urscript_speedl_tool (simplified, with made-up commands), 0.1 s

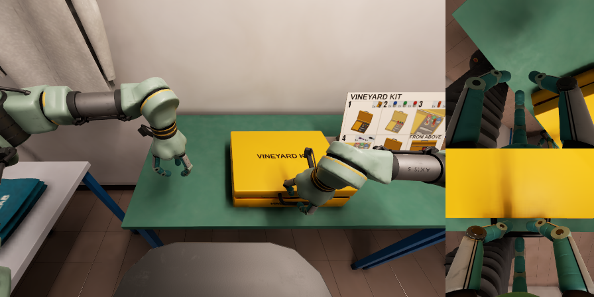R 229 500 279, 0 97 26, 87 13 -47, 27, tips 0 -21 146, 18 10 147, -20 11 147. L -142 449 344, 0 100 0, -1 0 100, 35, tips 0 26 146, 22 -13 147, -22 -13 147. Base. Head 0 46. Camera 619, 0 72 69, 100 0 0

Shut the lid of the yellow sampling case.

right: speedl(in_tool([0.100, -0.058, -0.004, -0.33, -0.55, 0.04]), a=5)
right: rq_move(208)
right: set_thumb([0.000, 0.000, 0.000])
right: set_index([0.000, 0.000, 0.000])
right: set_middle([0.000, 0.000, 0.000])
left: speedl(in_tool([0.000, 0.000, 0.000, 0.00, 0.00, 0.00]), a=5)
left: rq_move(192)
left: set_thumb([0.000, 0.000, 0.000])
left: set_index([0.000, 0.000, 0.000])
left: set_middle([0.000, 0.000, 0.000])
set_base([0.000, 0.000, 0.00])
set_head([0.00, 0.00])
